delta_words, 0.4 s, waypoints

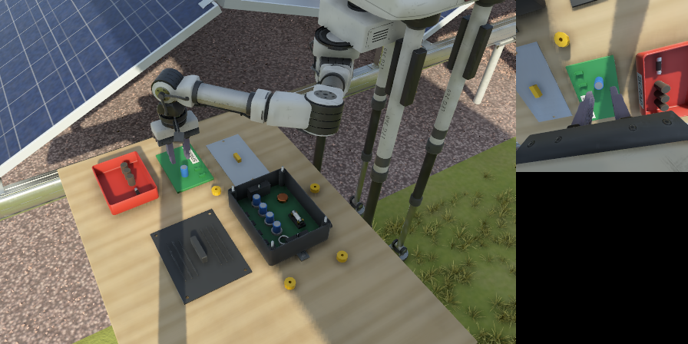R -213 835 905, -1 100 0, -87 -1 -49, 30. Base. Camera 914, 0 70 71, 100 0 0

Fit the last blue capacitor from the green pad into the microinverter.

R right 6 down 43 near 1 tipaway 0 B500500500
